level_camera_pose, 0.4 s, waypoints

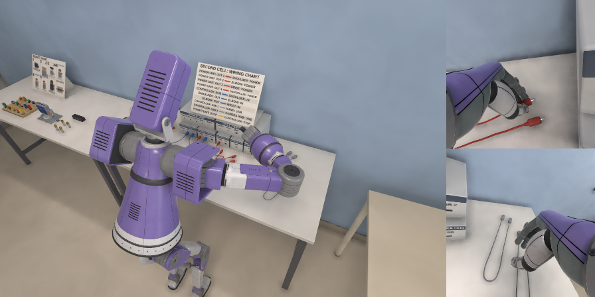R 186 921 917, -2 100 9, 90 -2 43, 25, tips 15 26 125, 24 67 125, 7 67 125, -10 40 66. L -389 1064 1399, 10 99 4, 19 2 -98, 8, tips 15 -35 124, 24 -56 126, 7 -58 125, -10 -43 55. Base. Camera 1113, -2 69 72, 100 3 0
R547730479498600509590498543025t500500500i500500500m500500500r500500500 L403766600510599504519502402008t500500500i500500500m500500500r500500500 B500500500

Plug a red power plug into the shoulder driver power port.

R547730479498600509590497542026m500499500 L406754584509599507547502412000t502484495i497510496m499506497
